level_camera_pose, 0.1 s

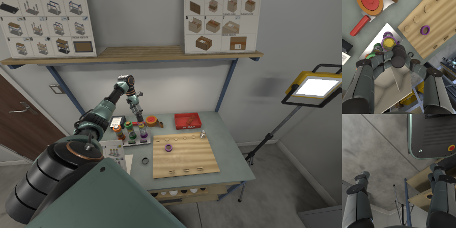R 241 1058 -225, 11 99 9, -79 4 61, 126, tips 0 -75 146, 12 74 147, -12 74 147. L -229 547 586, 14 98 -13, 75 -19 -63, 24, tips 0 21 145, 12 -20 147, -12 -21 146. Base. Head 35 43. Camera 1699, 0 69 73, 100 0 0
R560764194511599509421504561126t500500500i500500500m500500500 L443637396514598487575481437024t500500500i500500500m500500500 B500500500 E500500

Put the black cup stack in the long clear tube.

L441640401513598488575482437009t500492497i500507498m500506498 E499500
